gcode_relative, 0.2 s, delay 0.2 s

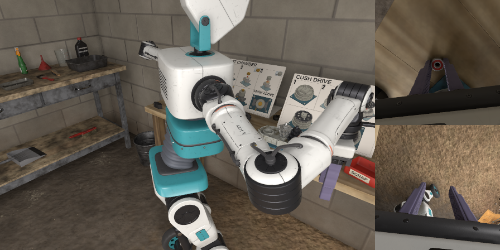R 291 -420 992, 0 0 -100, -62 -78 0, 58. L 165 693 832, 0 0 -100, 99 -11 0, 30. Base. Camera -177 -826 1460, 20 86 -47, 97 -24 -3

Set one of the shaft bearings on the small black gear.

T2 G91 G1 X5.6 Y-7.7 Z39.9 A0.1 B-0.1 C-1.0 S0.2
